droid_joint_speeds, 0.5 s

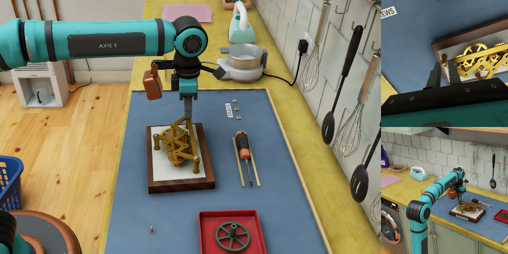R joints -12 3 90 0 86 -168, 681 134 104, 0 0 -100, 0 -100 0, 18. Camera 654 -714 694, 3 79 -61, 100 -4 1

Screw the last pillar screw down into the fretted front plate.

[0.00, 0.00, 0.00, 0.00, 0.00, 0.39, 0.94]
